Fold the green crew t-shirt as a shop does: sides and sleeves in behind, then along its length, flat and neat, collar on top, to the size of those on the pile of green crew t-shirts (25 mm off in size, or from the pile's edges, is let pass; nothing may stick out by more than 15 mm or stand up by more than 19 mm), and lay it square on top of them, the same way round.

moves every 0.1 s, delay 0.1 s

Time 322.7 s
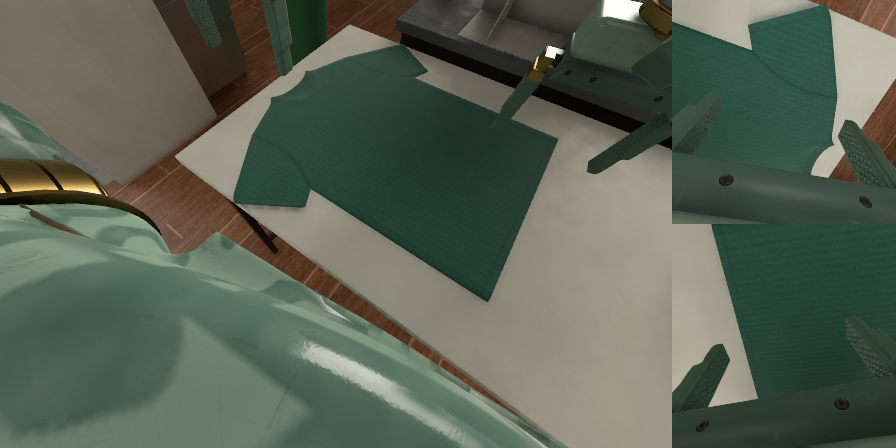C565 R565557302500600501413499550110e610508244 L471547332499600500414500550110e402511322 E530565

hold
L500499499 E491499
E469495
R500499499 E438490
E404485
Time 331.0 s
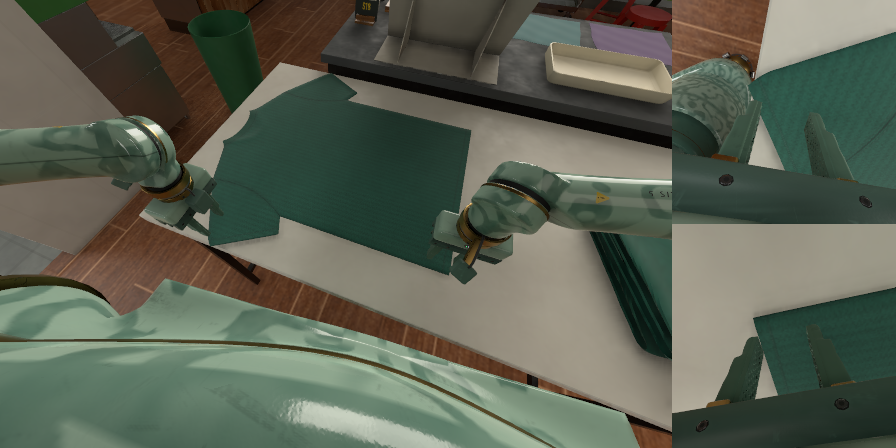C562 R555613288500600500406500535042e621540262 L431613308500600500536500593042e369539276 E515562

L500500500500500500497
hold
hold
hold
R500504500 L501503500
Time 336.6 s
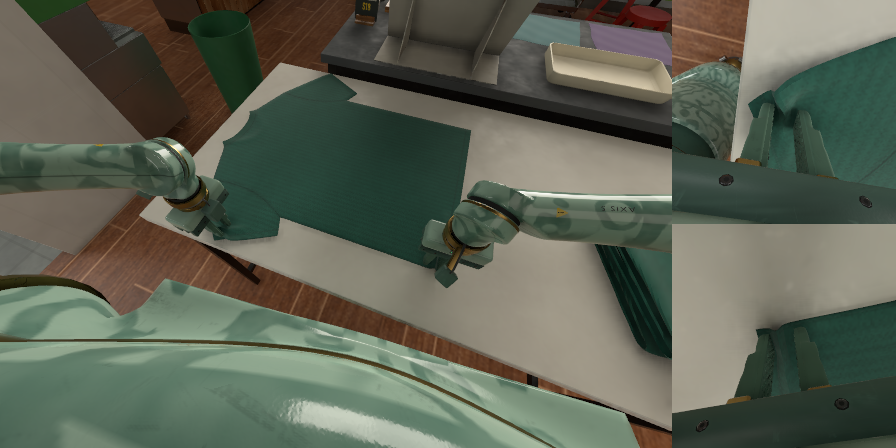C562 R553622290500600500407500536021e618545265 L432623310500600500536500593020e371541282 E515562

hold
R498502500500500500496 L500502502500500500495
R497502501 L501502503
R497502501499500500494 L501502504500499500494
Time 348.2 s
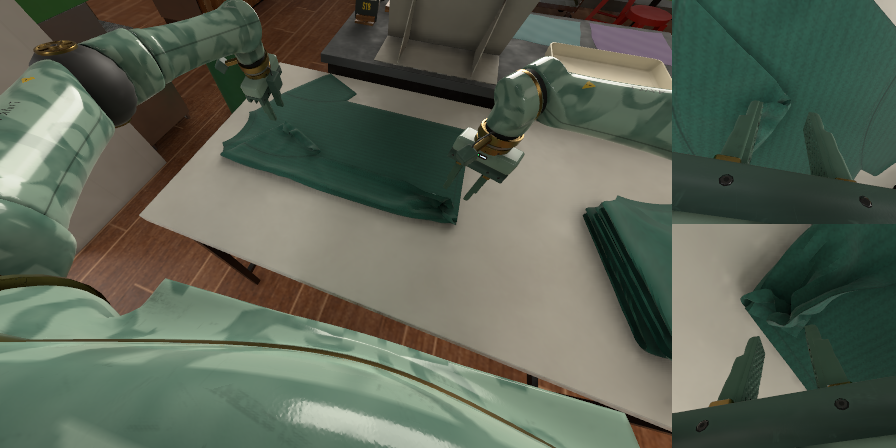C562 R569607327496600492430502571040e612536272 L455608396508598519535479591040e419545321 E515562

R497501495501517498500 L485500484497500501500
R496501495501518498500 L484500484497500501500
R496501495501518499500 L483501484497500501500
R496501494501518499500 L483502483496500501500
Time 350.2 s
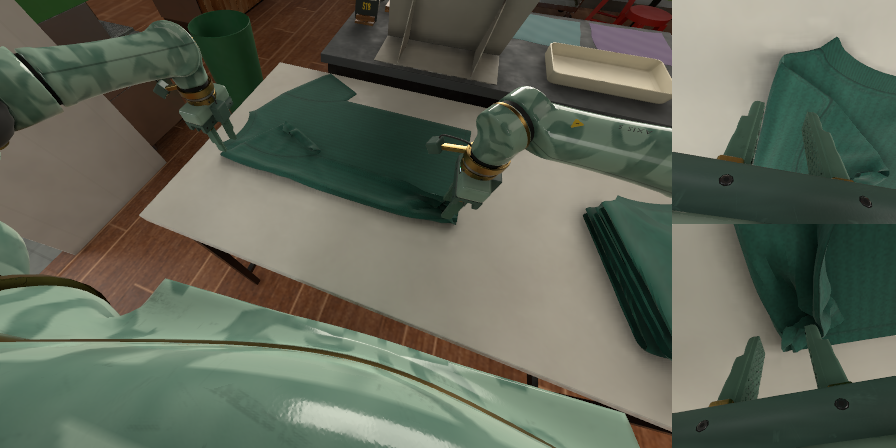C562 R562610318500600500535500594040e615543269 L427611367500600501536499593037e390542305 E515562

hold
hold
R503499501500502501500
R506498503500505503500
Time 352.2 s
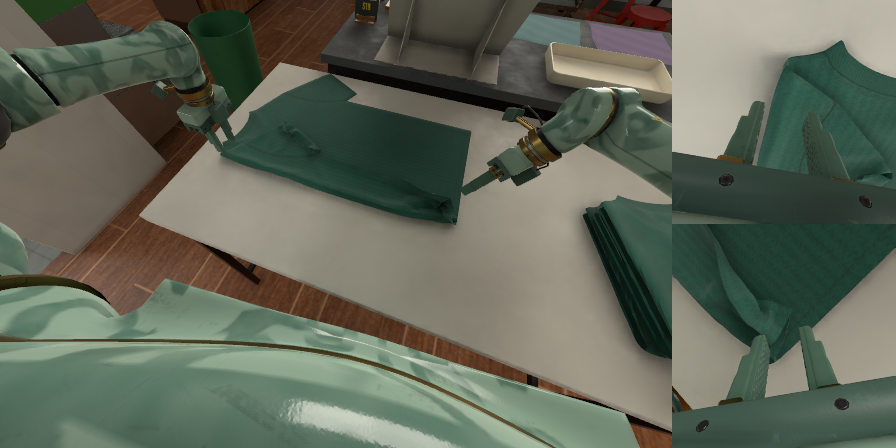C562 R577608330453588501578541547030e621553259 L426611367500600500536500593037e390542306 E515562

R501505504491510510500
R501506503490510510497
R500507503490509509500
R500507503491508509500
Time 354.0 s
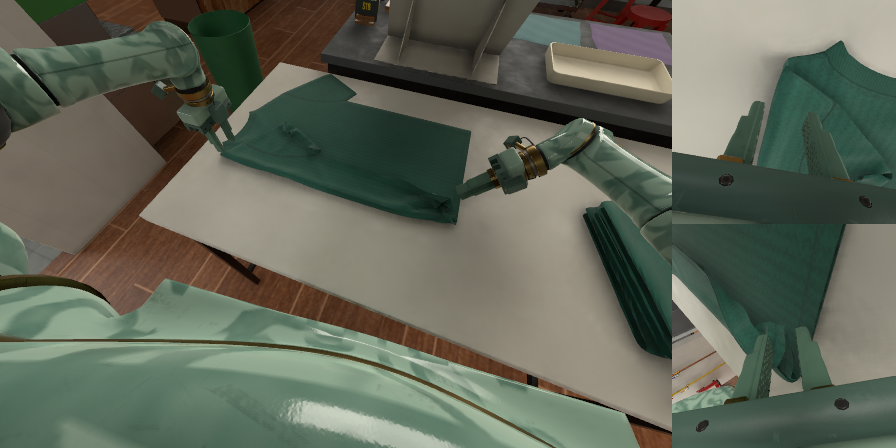C562 R576617333426567495567574505017e613562265 L426611367500600500536500593037e390542305 E515562

R489500497
R489500498500500500497
R490501498
R490502497501500500495
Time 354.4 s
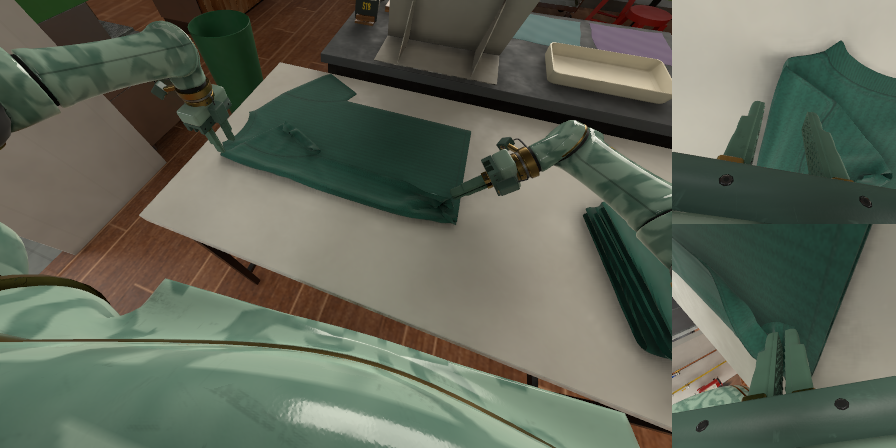C562 R571617332426567494567574505005e613563264 L426611367500600500536500593037e390542305 E515562

R491504497
R491505498
R494504499
R498501499
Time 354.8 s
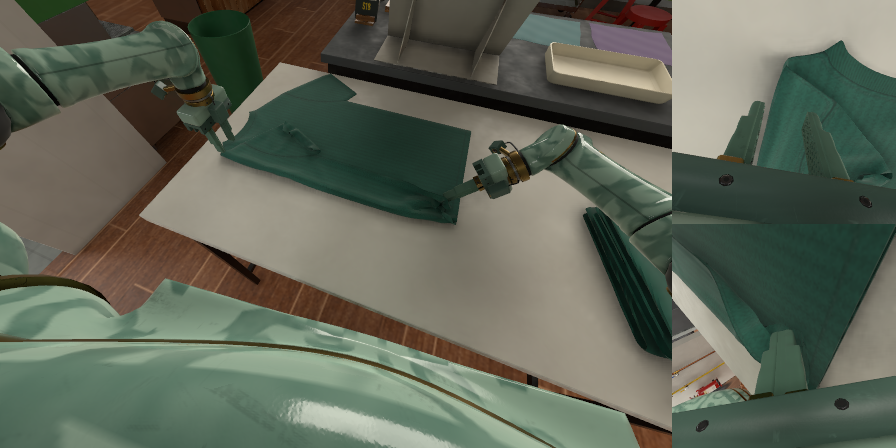C562 R568619331426567495567574505000e613565263 L426611367500600500536500593037e390542305 E515562

hold
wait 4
R500500500
hold
R500501499
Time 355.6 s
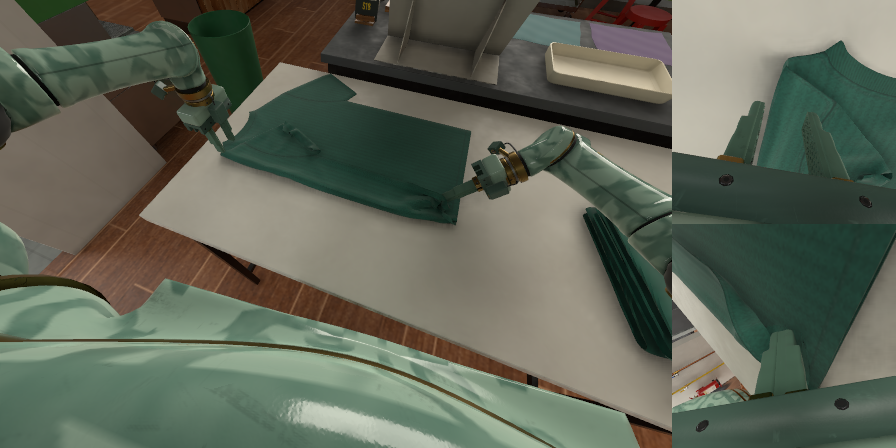C562 R568619331426567495567574505000e613565263 L426611367500600500536500593037e390542305 E515562

hold
hold
R500500500
R500501500
hold
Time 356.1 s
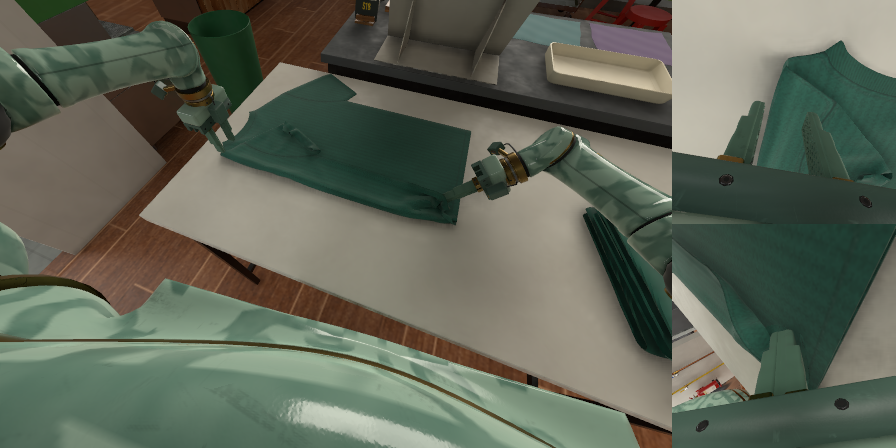C562 R568620331426567495567574505000e613565263 L426611367500600500536500593037e390542305 E515562

hold
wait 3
R500501499
hold
R500501500
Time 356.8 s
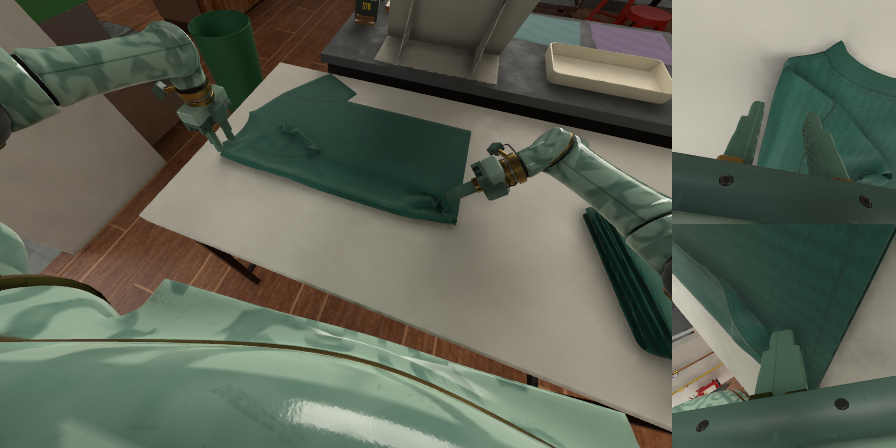C562 R568620331426567495567574505000e613565263 L426611367500600500536500593037e390542306 E515562

R500501500
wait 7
R501500500
R503500501
R505500501
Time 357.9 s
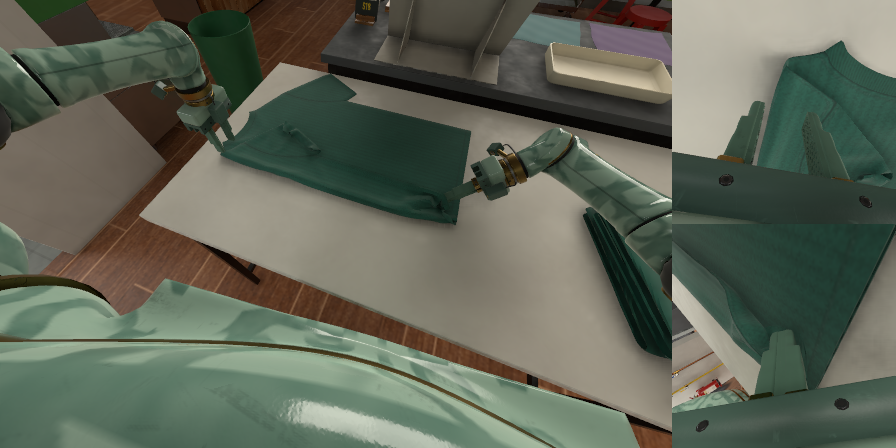C562 R568620331426567495567574505000e612565264 L426611367500600500536500593037e390542306 E515562

R506500501
R506500501
R506500502
R506500502
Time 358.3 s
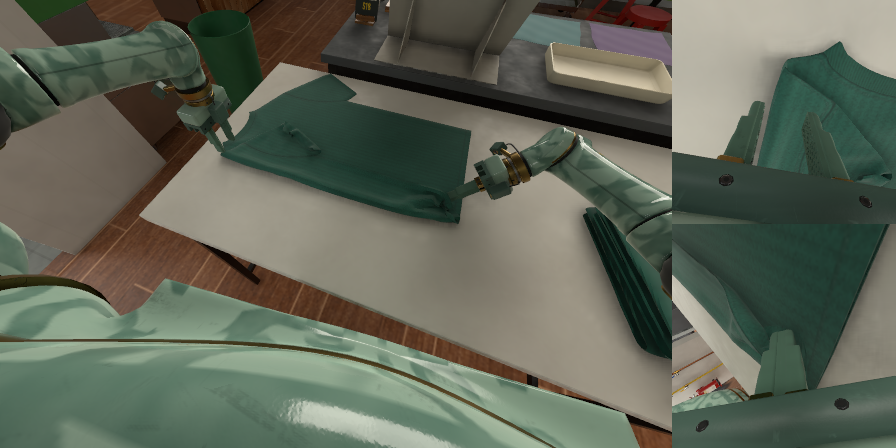C562 R570620332426567495567574505000e612564265 L426611367500600500536500593037e390542306 E515562

R506500501
R506500501
R506500501
R506500502
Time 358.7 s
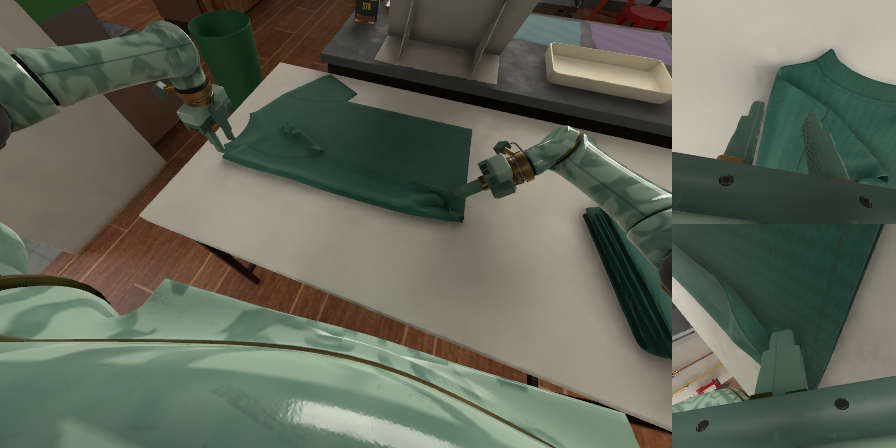C562 R573620333426567495567574505000e611564265 L426611367500600500536500593037e390542306 E515562

R505500502
R505500501
R506500501
R505500501
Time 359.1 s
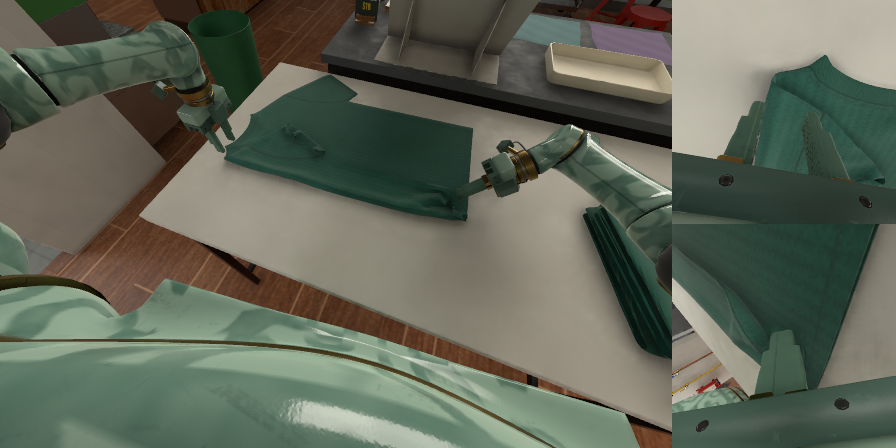C562 R576620334426567495567574505000e611563267 L426611367500600500536500593037e390542306 E515562

hold
hold
hold
L505500502
L511501505
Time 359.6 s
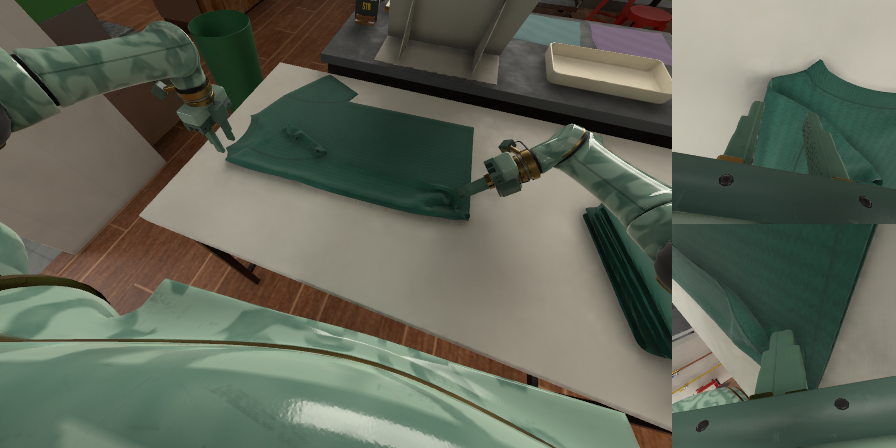C562 R576620334426567495567574505000e610563267 L426611367500600500536500593037e391542306 E515562

L516503507
L518505508
L517507508
L516509507
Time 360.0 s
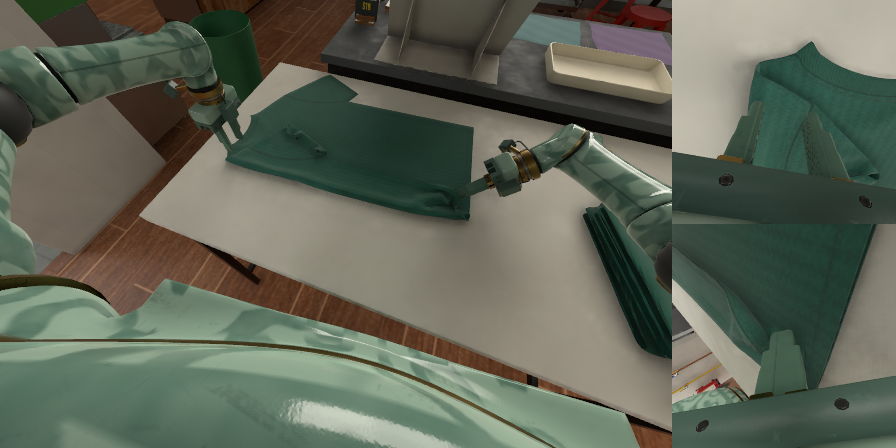C562 R576620334426567495567574505000e610563267 L434613371500600500536500593037e397543310 E515562

L513511506
L510512505
L507512503
L505512502
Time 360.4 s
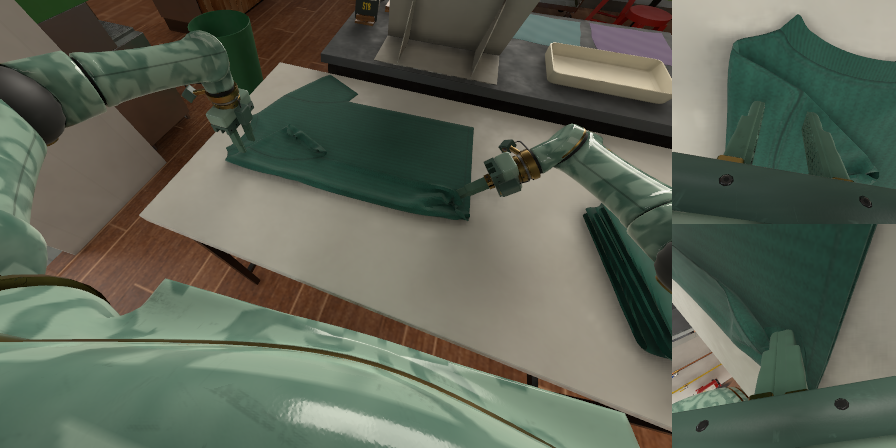C562 R576620334426567495567574505000e610563267 L438618373500600500536500593037e401546313 E515562

hold
L501502500
hold
hold
hold
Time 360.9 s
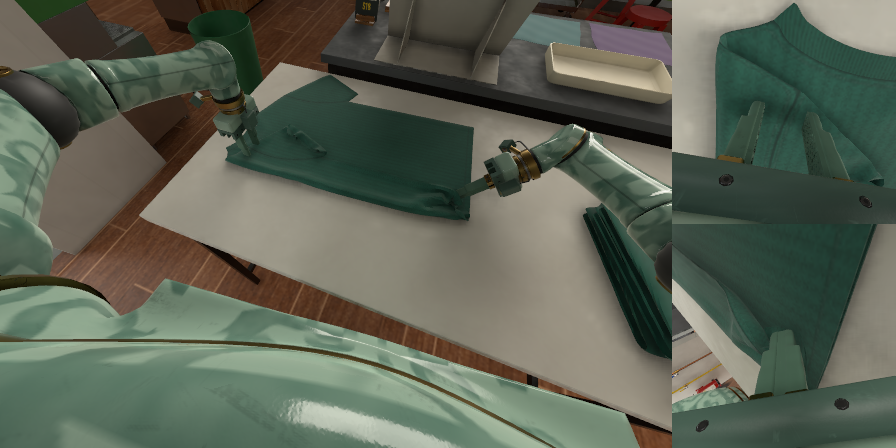C562 R576620334426567495567574505000e610563267 L439621373500600500536500593037e402547313 E515562

R500501500 L499500499
L500501499
L500501500
L500501500
L500501500
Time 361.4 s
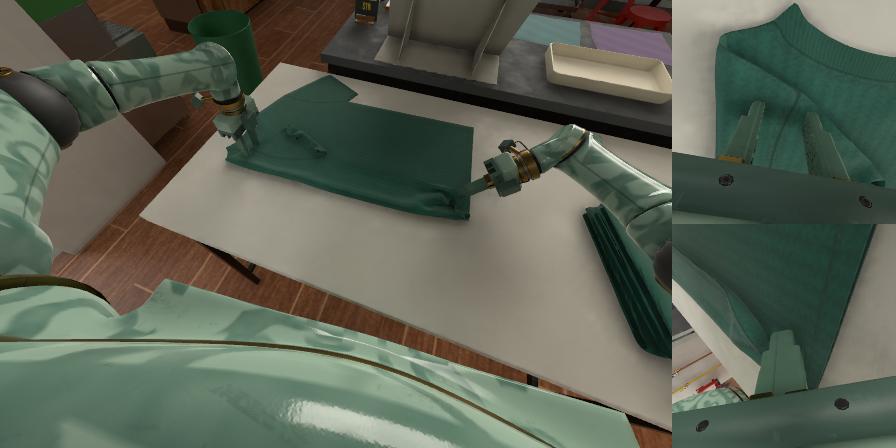C562 R576620334426567495567574505000e610563267 L439621373500600500536500593037e402547313 E515562

L500502500
hold
L500501500
L500501500500500501497
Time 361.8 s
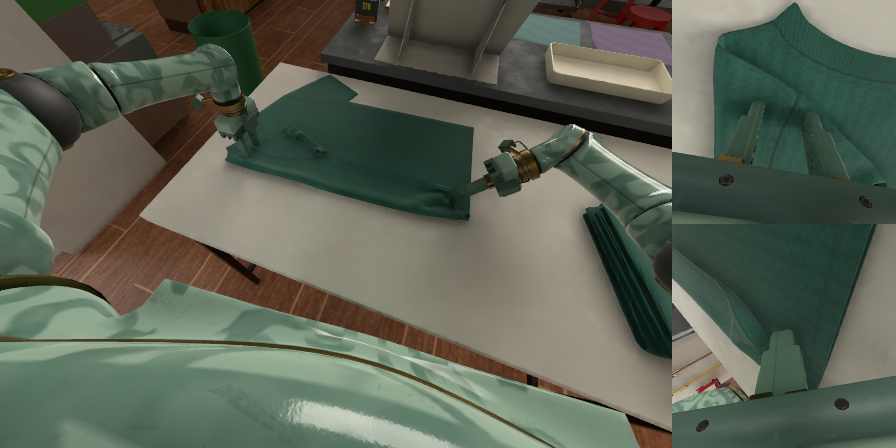C562 R576620334426567495567574505000e610563267 L439622373500600500536500593037e403548313 E515562

L500501499500500501509
L500501499
hold
hold
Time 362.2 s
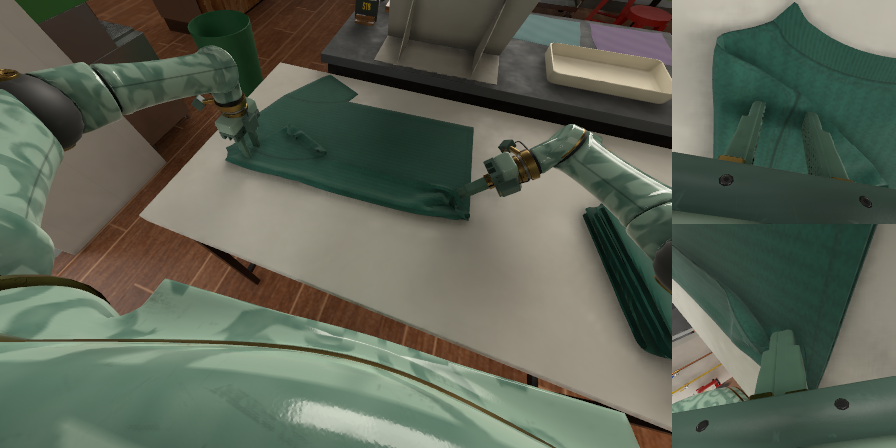C562 R576620334426567495567574505000e610563267 L439623373499600500536500593036e403548314 E515562

L500500500
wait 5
L500501500
hold
L500501500
L500501500
hold
R501502500 L500501499
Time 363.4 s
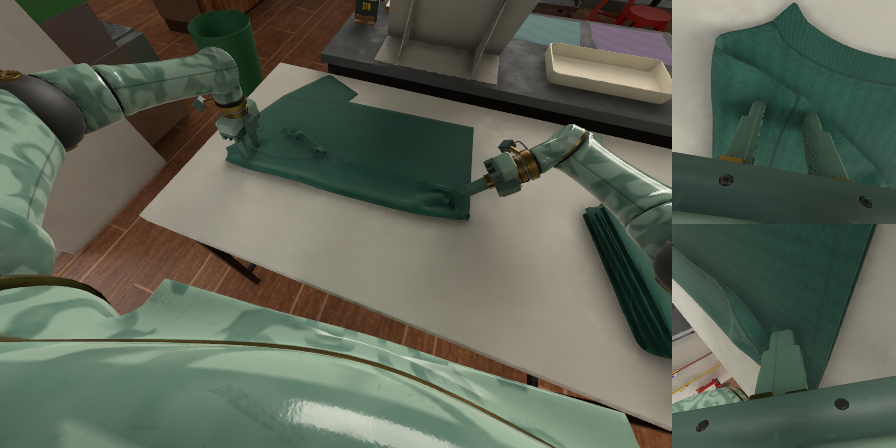C562 R576620334426567495567574505000e610563267 L439623373499600500536500593036e403548314 E515562

hold
R500501500
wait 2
R500501499
R499501496 L498501497
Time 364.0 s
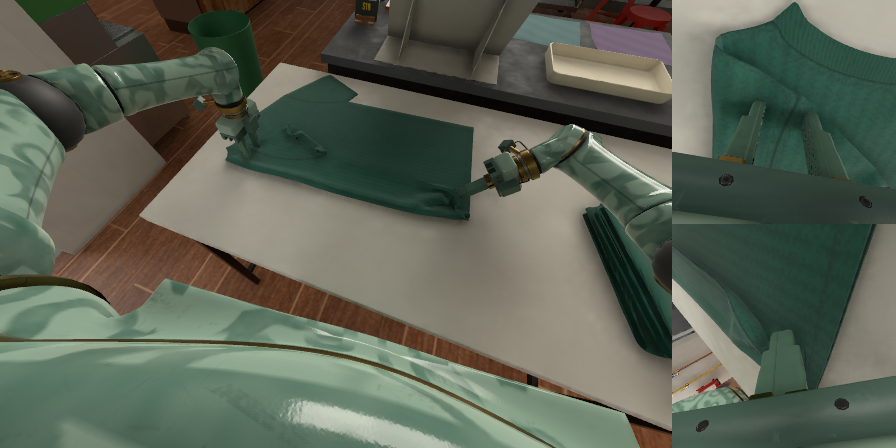C562 R576620334426567495567574505000e610563267 L439623373499600500536500593036e403548314 E515562

R497501493 L497501494
R495501489 L495501491
R494501488 L495501489
R494501487 L494501488
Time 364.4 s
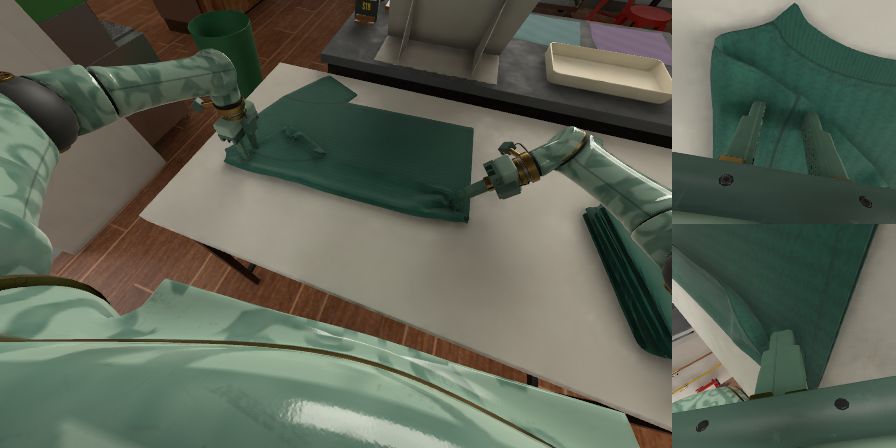C562 R575620331426567495567574505000e614564263 L438623371499600500536500593036e400548312 E515562

R494501486 L494502488
R493501484 L493502486
R492501482 L493502485
R492501482 L492502484
